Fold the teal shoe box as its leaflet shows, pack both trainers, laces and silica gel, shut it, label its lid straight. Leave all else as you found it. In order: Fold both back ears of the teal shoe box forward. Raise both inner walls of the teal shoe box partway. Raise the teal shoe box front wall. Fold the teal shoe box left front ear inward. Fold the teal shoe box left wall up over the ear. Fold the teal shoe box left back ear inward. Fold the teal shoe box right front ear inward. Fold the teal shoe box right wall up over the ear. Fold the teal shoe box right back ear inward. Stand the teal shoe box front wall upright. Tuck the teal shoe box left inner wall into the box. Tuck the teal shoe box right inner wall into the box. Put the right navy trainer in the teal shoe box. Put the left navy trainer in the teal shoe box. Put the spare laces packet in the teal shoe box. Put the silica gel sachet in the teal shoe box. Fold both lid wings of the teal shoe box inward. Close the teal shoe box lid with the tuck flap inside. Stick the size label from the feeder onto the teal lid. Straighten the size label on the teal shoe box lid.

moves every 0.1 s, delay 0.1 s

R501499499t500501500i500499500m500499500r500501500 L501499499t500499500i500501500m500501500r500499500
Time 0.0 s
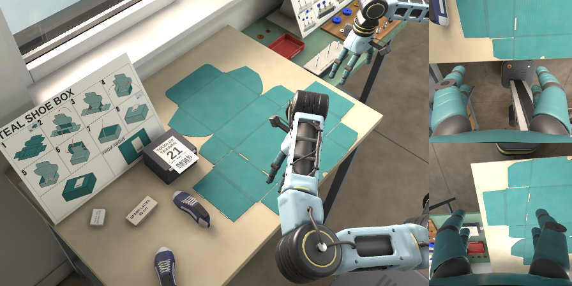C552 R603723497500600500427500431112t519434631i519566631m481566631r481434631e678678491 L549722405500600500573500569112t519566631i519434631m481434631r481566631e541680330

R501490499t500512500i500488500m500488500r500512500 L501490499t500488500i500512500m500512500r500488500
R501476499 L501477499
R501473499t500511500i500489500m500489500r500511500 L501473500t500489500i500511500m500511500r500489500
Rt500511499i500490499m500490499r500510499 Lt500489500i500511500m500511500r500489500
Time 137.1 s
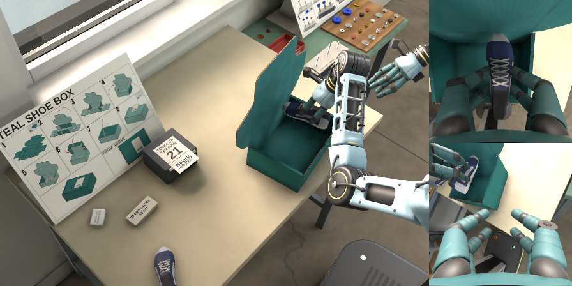C552 R623734487428567482523547585035t519475631i519525631m481525631r481475631e706724440 L571735464474595518557500582026t519521630i519479631m481475631r481523631e579711383

L500537498
L500542498
L500544498
L500545498t499486496i501523490m501526490r501476491e504507492
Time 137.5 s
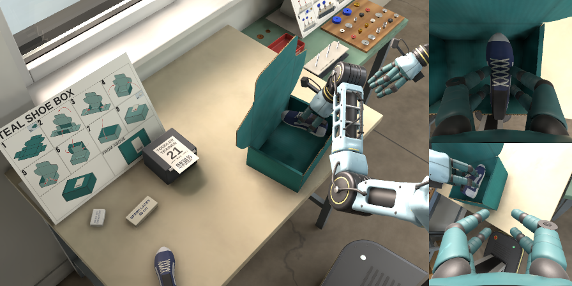C552 R623734487428567482523547585035t519475631i519525631m481525631r481475631e706724440 L571744464474595518557500582026t519521630i519479631m481475631r481523631e580713381

L500539498i501523490m501526490r501476491e502505494
L500530498i501523491m501526490r501476491
L500518499i501523490m501526490r501476491
Lt500485495i501523491m501526490r501476491
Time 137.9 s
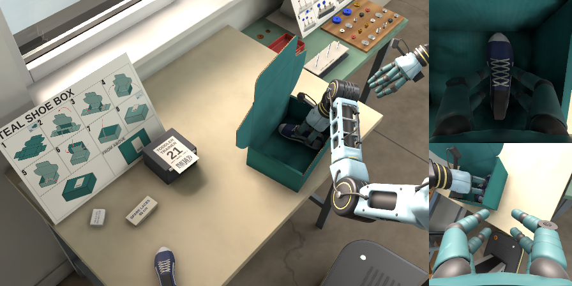C552 R623734487428567482523547585035t519475631i519525631m481525631r481475631e707724440 L571761464474595517557501582026t518521631i519479630m481475631r481523631e582716378

Li501523491m501526490r501476491
Li501523490m501526490r501476491
Li501523490m501526490r501476491
Li501523490m501526490r501476491
Li501523491m501526490r501476491
L500499498i501523491m501526490r501476491
Li501523491m501526490r501476491
Li501523490m501526490r501476491
L500499498i501523490m501526490r501476491
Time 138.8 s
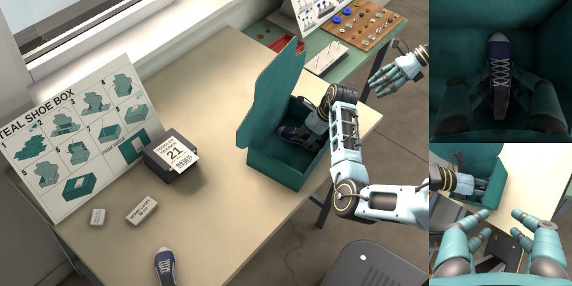C552 R623734487428567482523547585035t519475631i519525631m481525631r481475631e706724440 L571763464474595518557500582026t518521631i519479630m481475631r481523631e582716378

Li501523491m501526490r501476491
Li501523491m501526490r501476491
Li501523491m501526490r501476491
R501499499 Lt500492498i501513496m501515496r501486496
R502499501 Lt500499500i500501500m500501500r500499500
R503499503 Lt500502500i500498500m500498500r500502500
R504499504 Lt500504500i500496500m500496500r500504500
R504499504 L500494499t500510500i500491500m500492500r500509500
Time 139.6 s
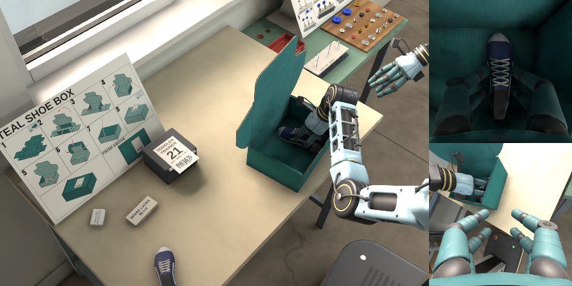C552 R624734488428567482523547585035t519475631i519525631m481525631r481475631e707724441 L571763464474595518557500582030t518523631i519477631m481473631r481525631e582716378

R504499504 L500483499t500513500i500488500m500489500r500511500
R503499503 L499470497t500510500m500493500r500508500
R503500504 L496459494500502499500t500505500
R504500504 L488456485499506499500
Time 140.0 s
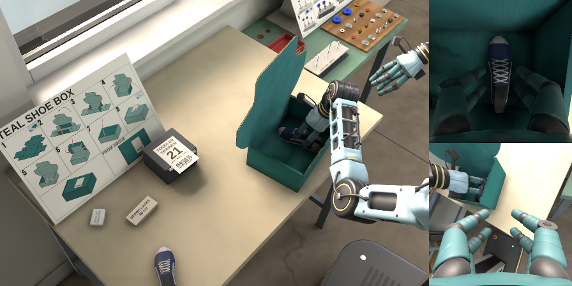C552 R625734490428567482523547585035t519475631i519525631m481525631r481475631e707724442 L571758464474595518557500582052t518535631i519467631m481465631r481534631e581716378

R504499504 L476462472499511499500e474498480
R504499503 L467470460499515499500e469500467
R503499503 L461477453498516498500e468500460
R503499503 L460481450498516498500e471498458
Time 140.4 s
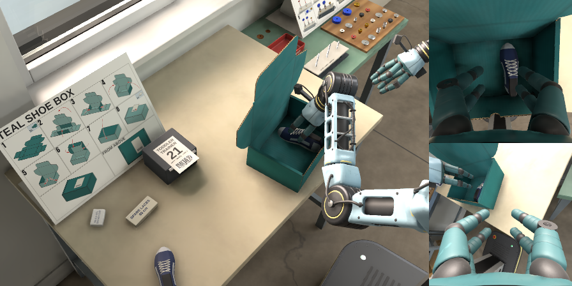C552 R626734492428567482523547585035t519475631i519525631m481525631r481475631e707724443 L564744456478595521566499575055t518536631i519465631m481464631r481535631e574715371

R504499504 L460485449497515498500e474496457
R505500504 L460489449496514498500e477494457
R505500504 L460493448495513498500e480492457
R504500504 L461496447495512498500e483491458
